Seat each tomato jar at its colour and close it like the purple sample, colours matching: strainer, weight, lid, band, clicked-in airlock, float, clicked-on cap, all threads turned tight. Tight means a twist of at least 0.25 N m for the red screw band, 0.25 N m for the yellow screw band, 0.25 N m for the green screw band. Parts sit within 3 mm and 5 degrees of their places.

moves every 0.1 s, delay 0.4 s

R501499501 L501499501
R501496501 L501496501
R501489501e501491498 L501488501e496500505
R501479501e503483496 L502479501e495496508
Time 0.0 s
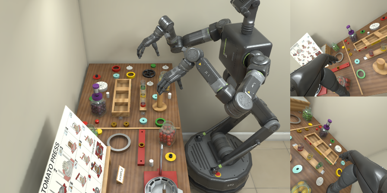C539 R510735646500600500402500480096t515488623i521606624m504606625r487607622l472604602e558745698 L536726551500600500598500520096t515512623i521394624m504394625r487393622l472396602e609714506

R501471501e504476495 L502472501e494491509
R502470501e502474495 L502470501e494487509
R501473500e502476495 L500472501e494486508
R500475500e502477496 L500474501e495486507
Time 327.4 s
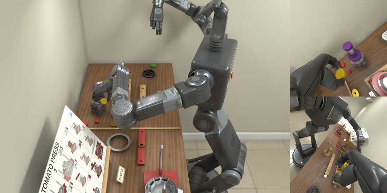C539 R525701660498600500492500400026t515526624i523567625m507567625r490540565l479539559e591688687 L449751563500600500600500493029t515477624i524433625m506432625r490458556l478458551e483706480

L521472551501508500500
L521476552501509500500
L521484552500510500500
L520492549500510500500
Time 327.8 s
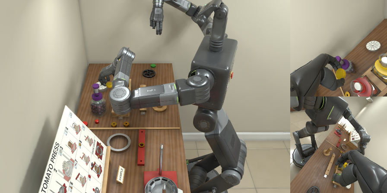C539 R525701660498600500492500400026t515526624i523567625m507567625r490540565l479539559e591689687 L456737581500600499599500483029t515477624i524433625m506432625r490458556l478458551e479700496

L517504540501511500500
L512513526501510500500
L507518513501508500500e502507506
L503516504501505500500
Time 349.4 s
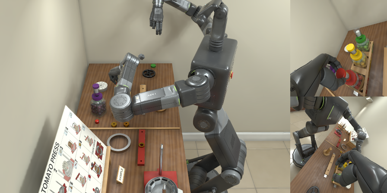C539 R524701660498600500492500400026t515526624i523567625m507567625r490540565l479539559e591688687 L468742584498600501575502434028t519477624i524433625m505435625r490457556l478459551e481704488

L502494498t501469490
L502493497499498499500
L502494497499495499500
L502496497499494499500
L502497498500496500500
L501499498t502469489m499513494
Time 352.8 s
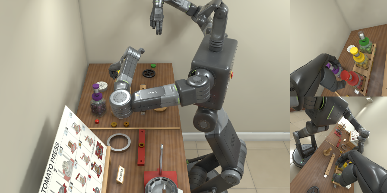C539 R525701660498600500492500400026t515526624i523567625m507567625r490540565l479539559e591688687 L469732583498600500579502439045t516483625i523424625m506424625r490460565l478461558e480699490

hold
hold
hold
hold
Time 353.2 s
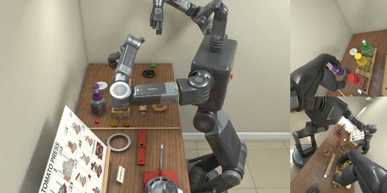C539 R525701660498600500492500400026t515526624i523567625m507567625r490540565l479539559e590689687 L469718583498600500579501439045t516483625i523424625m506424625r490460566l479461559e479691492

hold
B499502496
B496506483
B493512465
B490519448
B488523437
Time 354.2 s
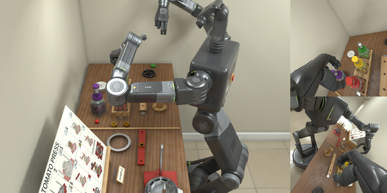C539 R532701660498600500486500401026t515526624i523567625m507567625r490540565l479539559e602689681 L471716588498600500575501434045t516483625i523424625m506424625r490460566l479461559e475690496

B495510472
hold
hold
hold
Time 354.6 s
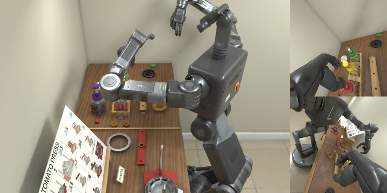C539 R557701654498600501466500406026t515526624i523567625m507567625r490540565l479539559e627689664 L482716596498600501560502420045t516483625i523424625m506424625r490460566l479461559e467690506

hold
hold
hold
hold
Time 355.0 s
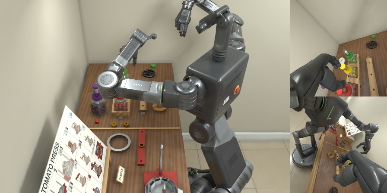C539 R562701653498600501461500408026t515526624i523567625m507567625r490540565l479539559e633689659 L484716599498600501556502417045t516483625i523424625m506424625r490460566l479461559e465690510

hold
hold
hold
R498500499500501500500
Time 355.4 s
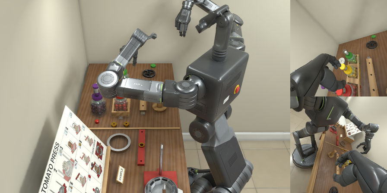C539 R562701654498600501461500408026t515526624i523567625m507567625r490540565l479539559e633689659 L485716599498600500556501417045t516483625i523424625m506424625r490460566l479461559e465690509

R489505503499506500500
R476514510498513500500
R462525520497521500500
R452537529496528500500
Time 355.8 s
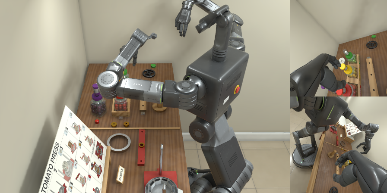C539 R562701654498600501461500408026t515526624i523567625m507567625r490540565l479539559e633689659 L485716599498600500556501417045t516483625i523424625m506424625r490460566l479461559e465690510

R444550538497534499500
R442562545498538499500
R444573551501540499500e474521500
R452581555504540499500e475523498
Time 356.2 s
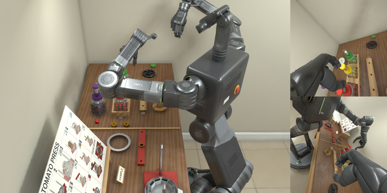C539 R554706658498600499448498415026t515526624i523567625m507567625r490540565l479539559e629691660 L485716599498600501556501417045t516483625i523424625m506424625r490460566l479461559e465690509

R462584555507538499500e476526496
R473582551509534500500e478527495
R482577545510529500500e480527493
R490567538511524500500e483523493
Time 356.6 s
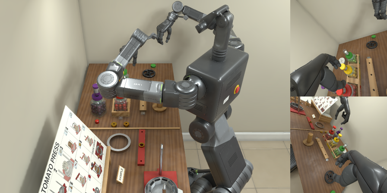C539 R532729675499600495414497449026t515526624i523567625m507567625r490540565l479539559e619698660 L484716599498600500556501417045t516483625i523424625m506424625r490460566l479461559e465690510

R495553529510518501500
R499537519508512501500
R500522511506507501500
hold
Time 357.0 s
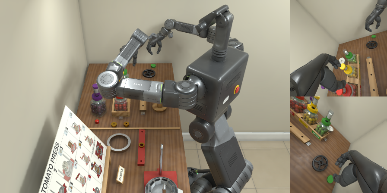C539 R520761695501600505400501492026t515526624i523567625m507567625r490540565l479539559e610708659 L485716599498600500556501417045t516483625i523424625m506424625r490460566l479461559e465690509

hold
R500498499 L500499498
hold
hold
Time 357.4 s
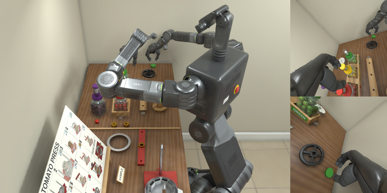C539 R518778705502599514401500511026t515526624i523567625m507567625r490540565l479539559e606714656 L485716599498600500556501417045t516483625i523424625m506424625r490460566l479461559e465690509

R501504498t500494500i500506500m500506500
R501510499t500491500i500510500m500510500
R502518499
R501521499
R501520499
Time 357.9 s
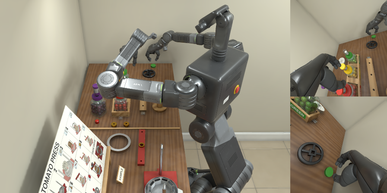C539 R518779705502599515401500512026t515526624i523567625m507567625r490540565l479539559e606715656 L485716599498600500556501417045t516483625i523424625m506424625r490460566l479461559e465690509

R501515499
R501510498
R500506498
R500503499
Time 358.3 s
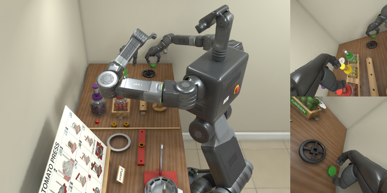C539 R519784705502599515401500511044t515518624i523576625m507577625r490540565l479539559e604718655 L485716599498600500556501417045t516483625i523424625m506424625r490460566l479461559e465690509

R500500499
hold
hold
Rt500505500i500495500m499496500
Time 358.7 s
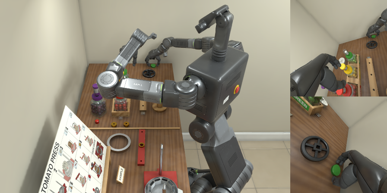C539 R519790705502599515401500512045t515517624i523577625m507577625r490540565l479539559e603720654 L485716599498600500556501417045t516483625i523424625m506424625r490460566l479461559e465690509

R501499498
Rm500496500
R501499499t500504500i500495500m500496500
Ri500495500m500496500
Rt500503500i500495500m500496500
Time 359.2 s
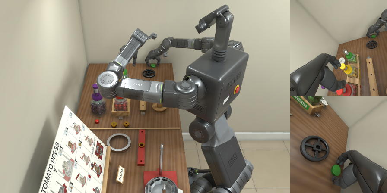C539 R519790706501599515401499512041t515519624i523575625m506575625r490540565l479539559e602721654 L484716599498600500556501417045t516483625i523424625m506424625r490460566l479461559e465690509

Rt500498500i500499500m500496500
Rt501507499i500496499m500498499
Rt502517496i499492498m500495498r500501498l500500498
R501494498t502524493i499489497m500492497r500500497l501500497
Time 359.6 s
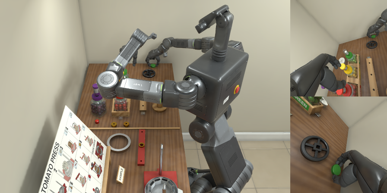C539 R519790706501599515401500512033t515523624i523571626m506571625r490540565l479539559e602720654 L485716599498600500556501417045t516483625i523424625m506424625r490460566l479461559e465690509

R501485498t502522494m500491497
R497472495500496500500i499488497m500489497r500500497l501501497
R492460489500490500500i498487497r500500497e503482507
R485453479500486500500t502517496i498488498m500493498l500500498e500479507
R480452472500487500500i498488497r499500497l500500498
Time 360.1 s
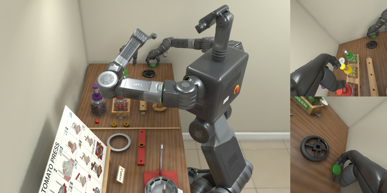C539 R519790705502599515401500512030t515525624i524570625m506569625r491540564l479539558e603720654 L484716599498600500556501417045t516483625i523424625m506424625r490460566l479461559e465690509

R476454467500488500500t502518495l500500498
R474457465500489500500r500501498l500501498
R472458463500490500500
R471460461500491500500
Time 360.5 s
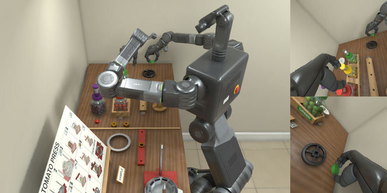C539 R517779703501599516400500503028t515526624i524570626m506567625r491540561l479540555e605714656 L485716599498600500556501417045t516483625i523424625m506424625r490460566l479461559e465690509

R471462460500491500500t503519495r499501499l500501499
R470464459500491500500e477483498
R470466459500491500500
R469467458499491500500r500501499l500501499
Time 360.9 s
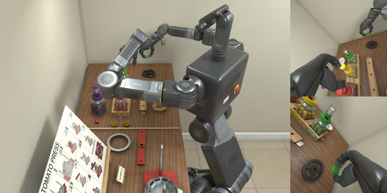C539 R506760689498599516401500486028t514525624i524570626m506567625r490541558l479540552e602708657 L485716599498600500556501417045t516483625i523424625m506424625r490460566l479461559e465690509

R469470457499491500500
R468471457500490500500
R468475456500489500500
R467477455500488500500
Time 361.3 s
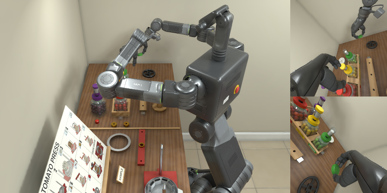C539 R496748676496599516403500475028t514525624i524570626m506567625r490541557l478541552e594702657 L484716599498600500556501417045t516483625i523424625m506424625r490460566l479461559e465690509

R469485458500487500500
R472493462500486500500e467495479
R480504472500487501500e475498484
R489511484500489501500t504519495r500501500e483505488
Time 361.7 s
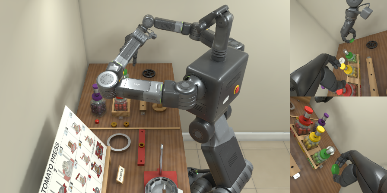C539 R481735657494599514408500461028t514526624i524570626m506567625r490542556l478542551e581698653 L484716599498600500556501417045t516483625i523424625m506424625r490460566l479461559e465690509

R497513494500492500500e491509492
R500507498e495506495
Rt503514496i498489497m500495498e497501498
hold
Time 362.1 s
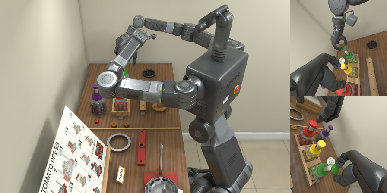C539 R470732642492599513417500445028t514526624i524570626m506567625r490542556l478542551e569696645 L484716599498600501556502417045t516483625i523424625m506424625r490460566l479461559e465690509

hold
hold
R502500499503500505500
R503500499506500509500
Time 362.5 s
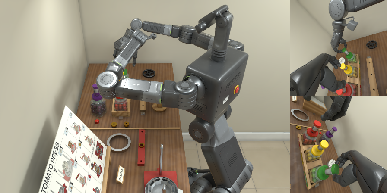C539 R469736641491599512421500439028t516525624i524570626m506567625r490543556l478542551e567698643 L484716599498600501556501417045t516483625i523424625m506424625r490460566l479461559e465690509

R505500499508500512500
R505499499508500512500
R504500499508500512500
R503501499507500511500t501515497m500496499
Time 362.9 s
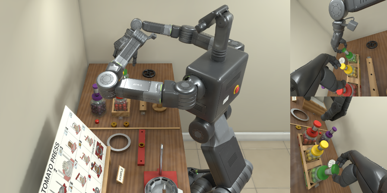C539 R468736641489598513421499439029t516525624i524570625m506567625r490543556l478542551e567698644 L484716599498600501556501417045t516483625i523424625m506424625r490460566l479461559e465690509

R502500499505500508500
R502501499
R501500499
hold
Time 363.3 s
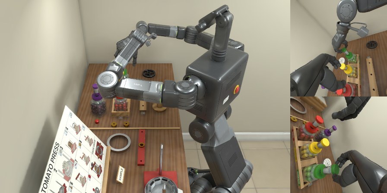C539 R469736641474593524421494439029t516525624i524570625m506567625r490543556l478542551e576702649 L484716599498600501556501417045t516483625i523424625m506424625r490460566l479461559e465690509

hold
hold
hold
hold
